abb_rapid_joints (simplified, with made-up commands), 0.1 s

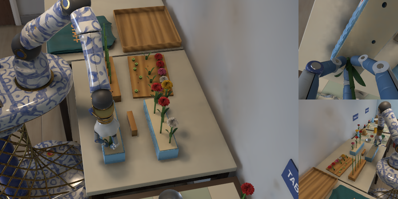R joints 45 39 -36 114 43 38 -89, 194 -411 85, 7 -3 -100, 94 -34 7, 10, tips 0 -12 147, 12 7 147, -12 7 146. Torso joints 566. Base. Camera -184 -1195 1225, 40 57 -72, 84 -54 4
MoveAbsJ [45.1,38.9,-35.8,113.9,42.6,38.3,-89.4], v10, fine, tool0;
g_MoveTo 10.4;
Set_thumb [0.0,-12.4,146.8];
Set_index [11.9,6.6,146.6];
Set_middle [-11.6,7.0,146.4];
Set_torso [566.3];
Set_base [0.0,0.0,0.0];

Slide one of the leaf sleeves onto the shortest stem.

g_MoveTo 15.1;
Set_thumb [0.0,-14.8,147.0];
Set_index [14.9,7.6,146.6];
Set_middle [-13.6,9.0,146.4];
Set_base [0.1,0.0,0.0];
